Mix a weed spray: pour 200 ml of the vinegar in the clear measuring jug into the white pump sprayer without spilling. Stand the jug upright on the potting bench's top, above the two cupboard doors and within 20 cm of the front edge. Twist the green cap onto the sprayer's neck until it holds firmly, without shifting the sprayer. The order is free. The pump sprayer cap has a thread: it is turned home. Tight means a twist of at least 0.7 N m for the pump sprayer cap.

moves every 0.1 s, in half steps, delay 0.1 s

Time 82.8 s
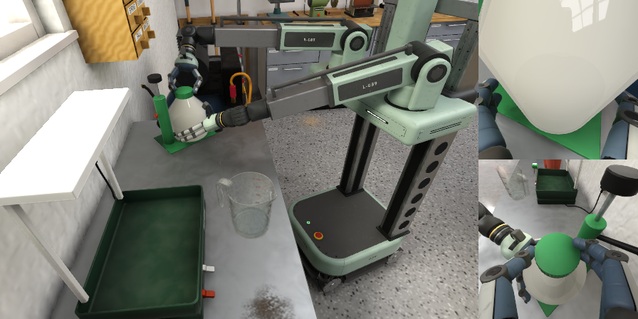C538 R439610500494557418401488499059t500458646i512530646m488538647e468576551 L445648496421542545549500587126t500587638i512412638m488412638e517616470

Rt500509499i500497500m500489499 Lt500489505i500513506m500513506
Rt500511499i500496500m500488499 Lt500498500i500503501m500503501
Rt500510499 Lt500492503i500507503m500507503
Rt500508500i500499500m500490499 Lt500505498
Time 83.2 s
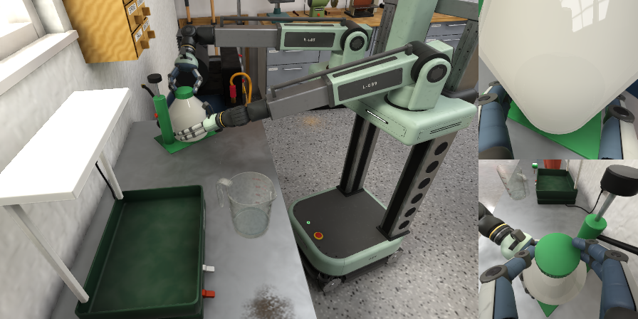C538 R439610500494557418401488499057t500459645i512527646m488538647e468576551 L445648497421542545549500587126t500577644i512424645m488424645e517616470

Rt500505500i500502500m500491499 Lt500498501i500510504m500510504
Rt500504500i500503500m500492499 Lt500490503i500515504m500515504
Rt500503500i500504501m500493500 Lt500481506i500520505m500518505
R499500498500502500500 Lt500485505i500517504m500514503
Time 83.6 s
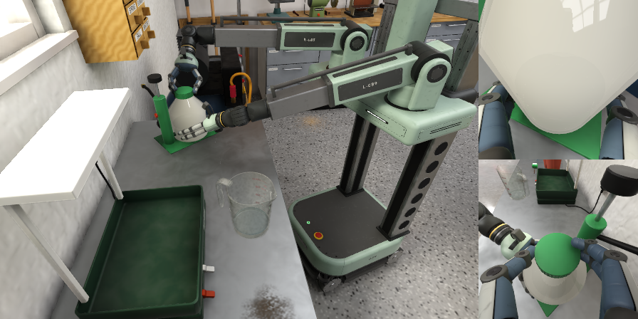C538 R439610500494557418401488499058t500458646i512528646m488538647e468576551 L445648496421542545549500587126t500577644i512428647m488431648e517616470

R500502500500508500500t500504499i500501500m500492499 Li500517502m500514501
R502502499500518500500t500507499i500498499m500491498 Lt500489504i500514502m500510501
R504502499500530500500t500508499m500490498 Lt500492504i500511502m500508501
R506502498500542500500m500491499 Lt500494503i500510502m500506501
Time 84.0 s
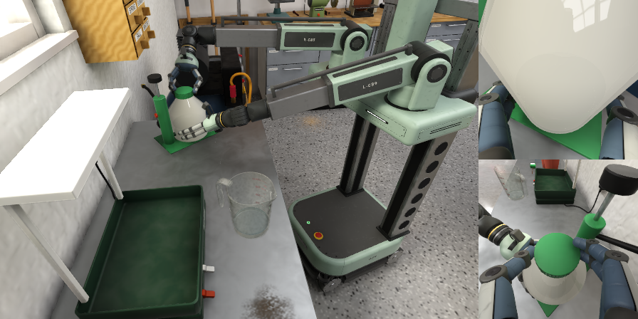C538 R439610500491557418401488502059t500457645i512530646m488538647e469576551 L445648496421542545549500587126t500577644i512429646m488432647e517616470

R506502498500548500500 Lt500495502i500508502m500505501
R506502498500552500500t500507500 Lt500496502i500507502m500503501
R506502498500554500500t500506500i500501500m500491499 Lt500497501
R505500496500554500500t500505500m500492499 Lt500498501i500507502m500503501
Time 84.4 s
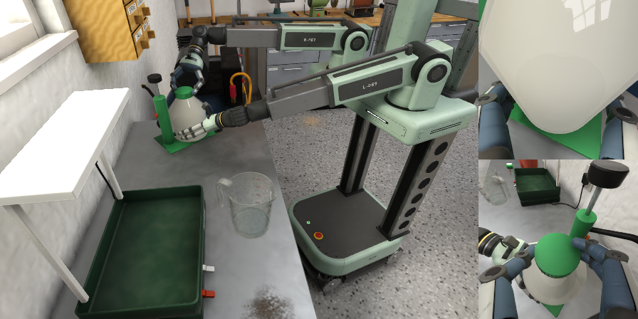C538 R439610500473557422404488525058t500458645i512528646m488538646e481576549 L445648496422542545550499587126t500578644i512429646m488431646e516616469

R505502496500554500500 Li500506502
R505502496500554500500 Lt500498501
R505502496500554500500 Lt500498501
R504500494500554500500t500506499m500491499 Lm500503500
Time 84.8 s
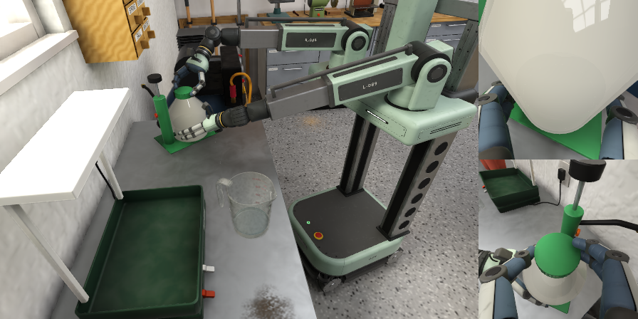C538 R440610500453557433415488551058t500458645i512529646m488538646e493577543 L445648496422542545550499587126t500578644i512428646m488431647e516616469

R504502494500554500500i500499500
R503502495500554500500t500507500m500490499
R503502495500554500500t500506500m500491499 Lt500499501
R503502495500554500500
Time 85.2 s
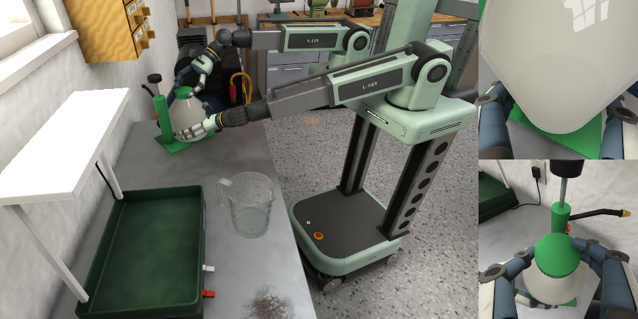C538 R440610500434558452435488575058t500458645i512529646m488538646e505577533 L445648496422542545550499587126t500578644i512428646m488431646e516616469

R502502493500554500500t500505500i500500501
R502502493500554500500
R502502493498554501500 Li500505501
R502502493498554501500
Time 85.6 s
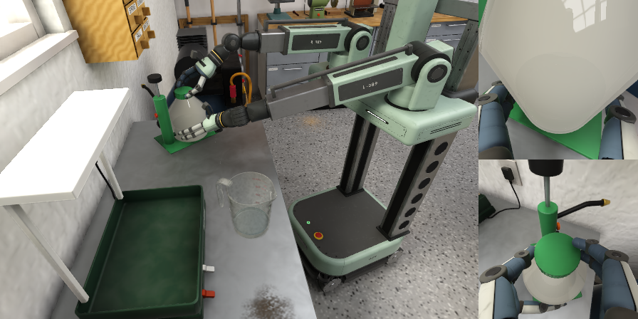C538 R440610500423558472458488590058t500458645i512529646m488538646e511577523 L445648496422542545550499587126t500579644i512429646m488431646e516616469

R502502493498554501500m500492500
R500502494500556500500t500504500i500501500
R500502494500556500500
R500500494500556500500m500492499
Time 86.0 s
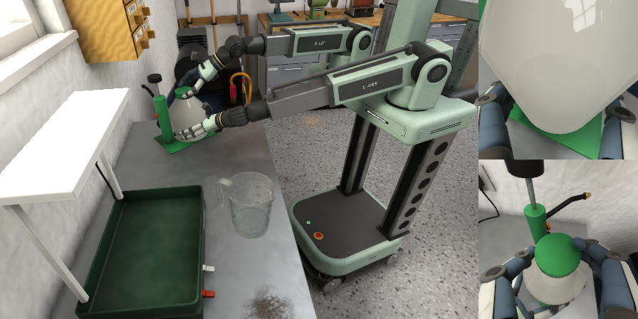C538 R440610500418558495486488598058t500458645i512530646m488539647e513577511 L445648496422542545550499587126t500579644i512429645m488431646e516616469

R500500494498554501500
R498500494498554501500
R498502494500554500500
R498502494500548500500t500505500m500491499
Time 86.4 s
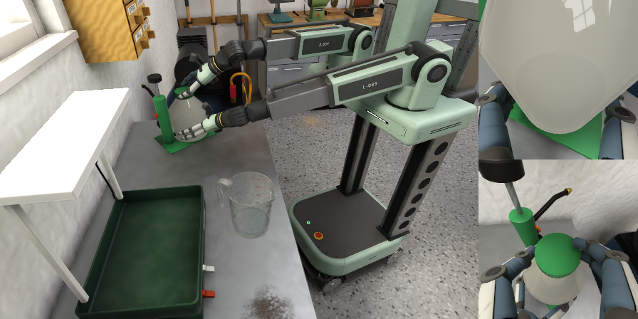C538 R440610500420558518514488598059t500458645i512530646m488539647e510577499 L444648496422542545550499587126t500579644i512429645m488431646e516616469

R498502494500540500500i500499500
R499500496501528502500
R499500498500518500500
Rt500504500
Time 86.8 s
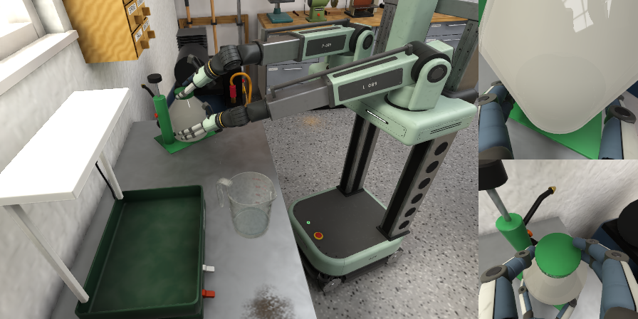C538 R440610499425557533532488594058t500459645i512530646m488539647e507577493 L444648496422542545550499587126t500579644i512429645m488431646e516616469

Rt500503500i500501500m500491499
Rm500492499
hold
hold
